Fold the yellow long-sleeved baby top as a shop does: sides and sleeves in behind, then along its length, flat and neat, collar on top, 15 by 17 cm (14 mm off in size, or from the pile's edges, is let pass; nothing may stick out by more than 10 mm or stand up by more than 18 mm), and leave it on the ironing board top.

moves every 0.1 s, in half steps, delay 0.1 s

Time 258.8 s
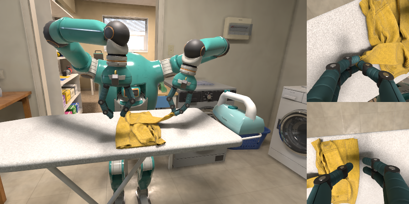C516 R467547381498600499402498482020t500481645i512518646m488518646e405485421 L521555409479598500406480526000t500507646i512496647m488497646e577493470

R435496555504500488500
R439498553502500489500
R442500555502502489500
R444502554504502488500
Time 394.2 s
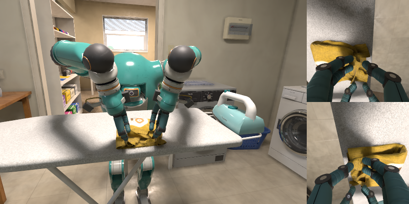C516 R476560370521595522478482596018t500482646i512517647m488517647e415504414 L501561376474595515509518402018t500518645i512483646m488483646e533507441

R497492497494496496500 L504492499493504503500
R496486500494496496500 L504486500494504502500
R494480500494496496500 L504480500494504500500
R493476498494496496500 L507478502494506500500
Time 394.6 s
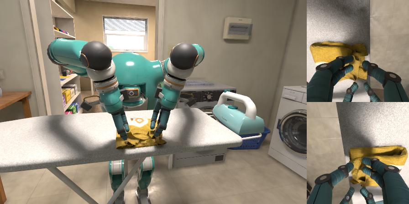C516 R475559370522596519474487596018t500482646i512517647m488517647e412503414 L502559376473596511506513401018t500518645i512483646m488483646e536505442

R491474499494496496500 L510476503494504502500
R489478500495494498500 L510480505494504502500
R485482499495494498500 L513482506493504503500
R482486503495496498500 L518486508494504502500
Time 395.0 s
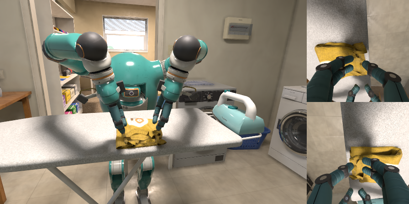C516 R473554369524596515471492595018t500482646i512517647m488517647e408500415 L504554376472596507502508400018t500518645i512483646m488483646e540501444

R474486506494496496500 L524486512494504500500
R468488510494496496500 L529486519494506500500
R464490512495496498500e449482513 L532486522494506500500
R461490515495496498500e449482513 L535488525494504502500
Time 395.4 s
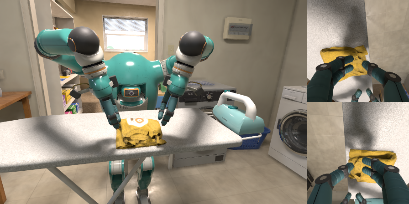C516 R469551370526596512468497595018t500482646i512517647m488517647e400497416 L508552378472596504499504400018t500518645i512483646m488483646e549498448

R457490517497496497500e446486515 L539490528494504502500
R453492518497496497500 L541492527494504502500
R454494515495494498500 L539494528494504500500
R457496517495494498500 L539496528494504500500
